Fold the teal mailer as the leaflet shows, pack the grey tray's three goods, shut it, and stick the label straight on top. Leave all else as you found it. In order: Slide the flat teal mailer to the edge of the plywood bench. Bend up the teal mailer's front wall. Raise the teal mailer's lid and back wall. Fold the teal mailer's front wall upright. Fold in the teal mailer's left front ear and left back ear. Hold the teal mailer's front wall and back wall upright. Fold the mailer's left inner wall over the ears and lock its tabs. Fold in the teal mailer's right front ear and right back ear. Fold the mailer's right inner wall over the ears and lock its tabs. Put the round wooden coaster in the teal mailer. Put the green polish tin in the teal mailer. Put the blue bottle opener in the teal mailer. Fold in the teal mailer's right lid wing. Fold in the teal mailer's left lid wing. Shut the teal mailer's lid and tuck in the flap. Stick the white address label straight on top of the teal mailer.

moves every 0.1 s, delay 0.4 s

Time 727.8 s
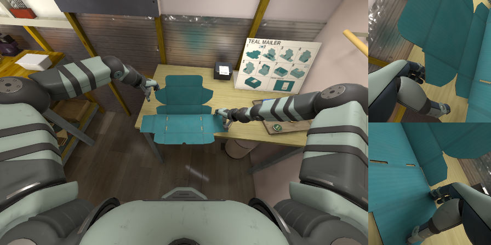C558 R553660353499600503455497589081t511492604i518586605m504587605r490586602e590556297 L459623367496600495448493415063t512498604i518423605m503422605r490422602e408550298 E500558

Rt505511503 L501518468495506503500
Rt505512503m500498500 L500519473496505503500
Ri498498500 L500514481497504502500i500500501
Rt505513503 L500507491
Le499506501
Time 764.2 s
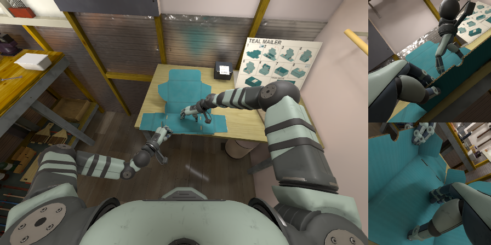C559 R508659355498600504402497520073t511497605i517587605m505577606r489588602e562563307 L480652328543575550482561423000t513467604i518457605m503459605r488461603e397602280 E500558

R500500499t502501500
Rt502500500
Rt502502500i501498500m500498500r500499500
Rt503498499i501501499m500502500r500502500 L501499502495500500500
Rt502494499i500506498m500506499r500506498 L501498505488501501500
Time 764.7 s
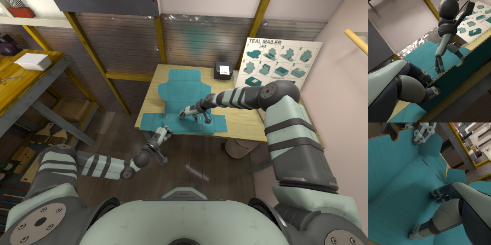C559 R508659354499600503402498520077t512498605i517587605m503587605r489588602e562563307 L480652328543575550482561423000t513467604i518457605m503459605r488461602e397603280 E500558

Rt502490497i500510496m500509497r500509496 L501497508484502501500
Rt501490496i500510494m500510495r500509495 L501497508483502501500
Rt501486493i500510493m500511493r500511493 L501497508483502502500
Rt497484491i500511491m500511492r500510493 L501497508482502502500t502468482m501509495
R502495497498500499500t498484489i500512491m500510492r500510492 L500498508482501502500
R505489493497500498500i500508493m500508493r500508494 L500499508482501502500e506476512
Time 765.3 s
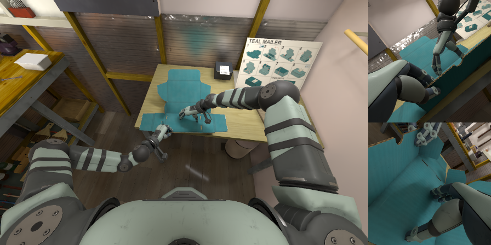C559 R508659354498600503402498520081t514492604i518593603m503593604r489593600e562563307 L481651330543582537480549415000t513467604i518457605m503459605r488462602e395594283 E500558

R508482493498503499500 L500499508482502503500e510481513
R510477498499507499500 L500500507483502503500
R513480501499511498500t500499499r500501499 L501500504488501502500
R515488503499515497500 L501500501494500501500
R516493503498517497500 L500500499
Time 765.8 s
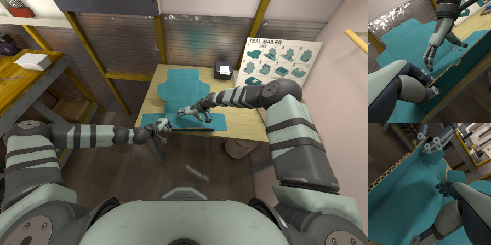C559 R509657353500600501402499520081t513470591i518608591m503608592r489609589e562560306 L481650334541591508476519405000t514467604i518457605m505459605r489463602e394578288 E500558

R517494503498517498500
R517494503498517498500
R517494503498517497500
R517494504498517497500
R517494504499517497500
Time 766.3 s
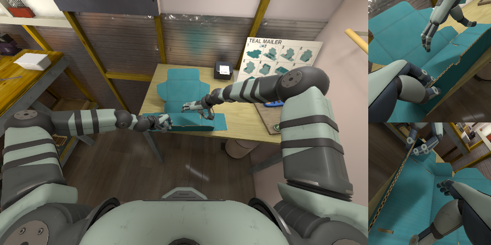C559 R516648353503600498409504542081t513469589i518610589m503611590r489611588e567550303 L481649336539592491475502403000t514468604i518457605m505459605r489463602e398572292 E500558

R517494504499516497500
R516495504498516497500
R512496503497517498500
R507497503497517500500
R504499502496517501500 Lt501468482r503506496
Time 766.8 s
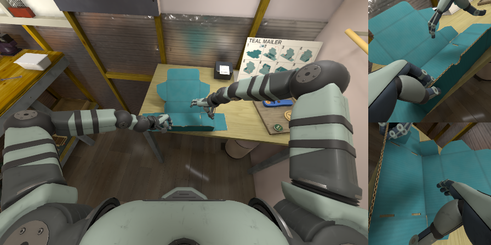C559 R525645356506600493428509569081t513469589i518610589m503611590r489611588e571545301 L481649336539592492475502403000t514468604i518457605m505459605r489463602e398572292 E500558

R503499502496517501500
R502499502496516501500 Lr501505497
R502499502496516501500e497505503 Lr499500499
R502499502496517501500
R503499502496517501500 Lr501504498
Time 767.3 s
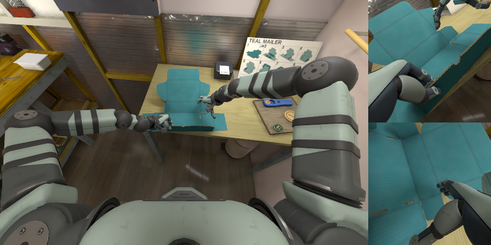C559 R531643358505599485454515587081t513469589i518610589m503611590r489611588e571543300 L481649336539592492475502403000t514468604i518457605m505459605r490463602e398572292 E500558

R503499502496516501500 Lr500503498
R503500502496516501500
R503500502496517501500
R503499503496517500500
R502499501497511500500
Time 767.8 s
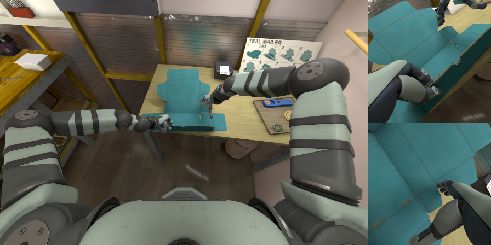C559 R532643359496597478483522596081t513469589i518610589m503611590r489611588e569544301 L481650336539592492475502403000t514467604i518457605m505459605r491462601e398573292 E500558

R500499500499504500500
hold
hold
R500502503500497500500
R498505507500494500500 Lt501468481m499510494r501502499
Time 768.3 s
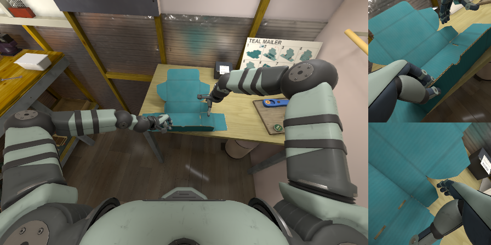C559 R533643361488595473511529595081t513469589i518610589m503611590r489611588e566546303 L481650336539592492475502403000t514467604i518457605m505459605r490462601e398573292 E500558

R499510506500495500500
R500512504
R501513502 Li498517491m499511493r500501500
R500511500
R499505494501501500500 L500500498
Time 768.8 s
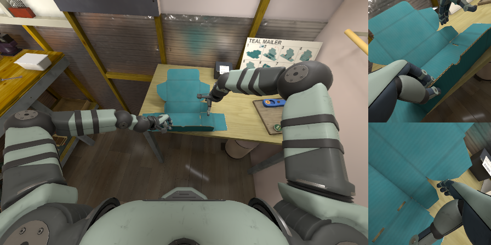C559 R532645363489595472507529596081t513469589i518610589m503611590r489611588e564549304 L481650336539592492475502403000t514467604i518457605m505459605r490462601e398573292 E500558

R499497488502502500500 L500500497499501500500m501509495r500502499
R499493485503503500500 L500500497498501500500
R498493484503504500500 L499500497m502508496r501503499
R497494484503505500500 L500500497498500500500
R496496484503506500500i500500501 L500500497
